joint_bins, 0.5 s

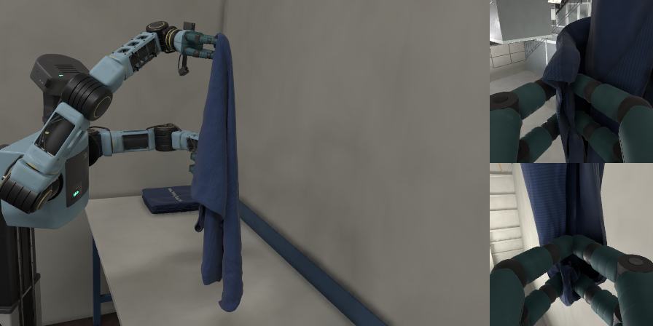R joints 151 -4 -101 50 -122 103 155, 513 -100 1720, 77 -63 -8, 63 77 1, 0, tips 19 -4 131, 19 5 132, -19 7 131, -19 -10 133. L joints 95 25 -88 75 -1 53 7, 492 -107 1402, -24 -97 0, 97 -24 -1, 0, tips 17 5 132, 19 -11 133, -19 -7 132, -19 6 132. Torso joints 862. Base. Camera 557 -1251 1750, 5 96 -27, 100 -2 9

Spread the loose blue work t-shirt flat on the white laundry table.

128 127 128 127 128 128 128 0 128 128 128 128 128 128 128 128 128 128 128 128 128 128 128 128 128 128 128 0 128 128 128 128 128 128 128 128 128 128 128 128 128 128 128 128
